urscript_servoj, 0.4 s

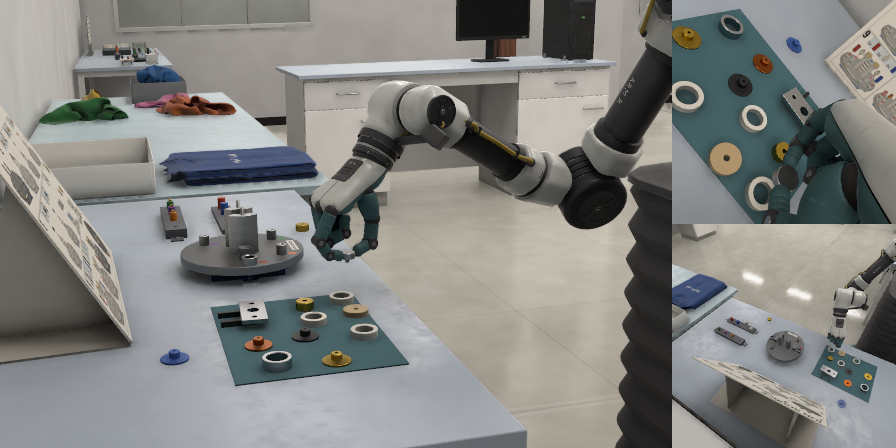R joints 10 27 118 35 -84 -5, 466 -292 64, 0 0 -100, 94 34 0, 8, tips 18 30 106, 18 63 108, 7 44 65, -10 43 57, -22 41 52. Torso joints 327. Base. Camera 748 808 407, -23 -94 -25, -97 24 -2
servoj([0.1692, 0.4778, 2.0529, 0.6191, -1.4722, -0.0829])
rq_move(234)
set_thumb([0.018, 0.030, 0.106])
set_index([0.018, 0.063, 0.108])
set_middle([0.007, 0.044, 0.065])
set_ring([-0.010, 0.043, 0.057])
set_little([-0.022, 0.041, 0.052])
set_torso([0.327])
set_base([0.000, 0.000, 0.0000])

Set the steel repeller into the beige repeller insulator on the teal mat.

servoj([0.1685, 0.4812, 2.0515, 0.6229, -1.4692, -0.0822])
rq_move(255)
set_thumb([0.017, 0.033, 0.105])
set_index([0.019, 0.058, 0.106])
set_middle([0.006, 0.044, 0.065])
set_ring([-0.010, 0.042, 0.058])
set_little([-0.021, 0.041, 0.052])
set_base([0.001, 0.037, -0.0003])
